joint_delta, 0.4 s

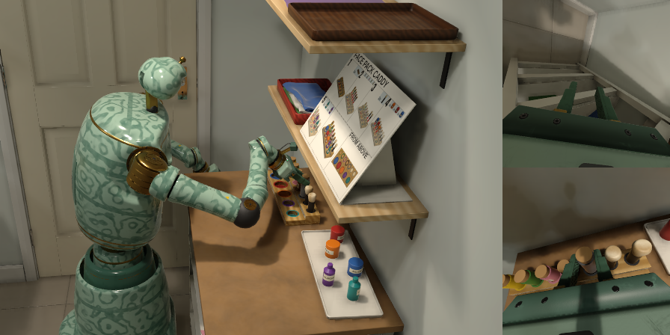R joints 83 18 -68 102 56 -110 -75, 663 -47 887, 79 0 -62, -1 -100 -2, 29. L joints -11 54 -14 127 28 -64 -24, 410 333 622, 56 0 -83, 83 0 56, 35. Torso joints 173. Base. Camera 154 -1751 1896, 16 86 -48, 99 -16 4

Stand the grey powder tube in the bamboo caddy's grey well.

R493502494498488512499490 B500500500
